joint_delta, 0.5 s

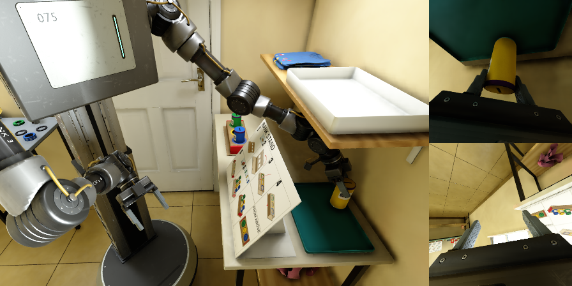R joints 45 -2 -136 105 -14 -109 147, 278 -16 95, 77 5 -64, -7 100 0, 91. L joints 35 24 0 41 -20 -39 26, 692 527 102, 57 15 -81, -26 96 0, 55. Torso joints 928. Base. Camera 741 -204 700, -57 59 -57, 73 69 -1

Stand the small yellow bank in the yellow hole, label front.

R500500499501500500501500 L366595614599330696481498 B500500500
